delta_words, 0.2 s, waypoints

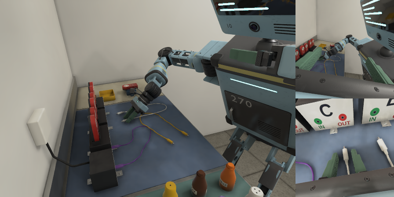R -135 512 808, -70 64 -30, -40 -1 91, 32. L 237 90 389, -28 7 96, 96 4 28, 110. Base. Camera 527, -2 44 90, 100 5 0

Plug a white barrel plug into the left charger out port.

R up 5 near 2 tipaway 0 close 31 L left 1 B500500500
